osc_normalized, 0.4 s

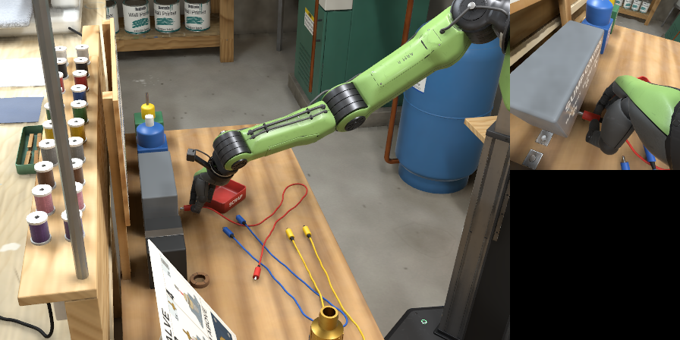R 520 -594 40, 42 -7 -91, -65 -72 -24, 2, tips 18 35 106, 19 57 107, 6 45 63, -10 43 56. Base. Camera 1429 273 949, -67 -51 -53, -61 79 2

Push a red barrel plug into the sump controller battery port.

[0.053, -0.042, 0.000, 0.025, -0.021, 0.002, 1.00, 0.000, 0.000, 0.000, 0.000, 0.000, 0.000, 0.000, 0.000, 0.000, 0.000, 0.000, 0.000, 0.000, 0.000, 0.000]
